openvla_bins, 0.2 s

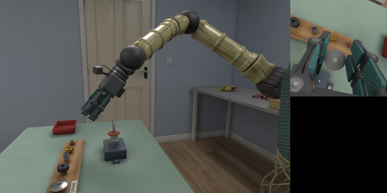R -186 49 629, -61 79 -6, -33 -19 93, 38. Camera 313, 0 -98 -19

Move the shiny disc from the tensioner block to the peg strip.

105 149 138 128 131 127 72
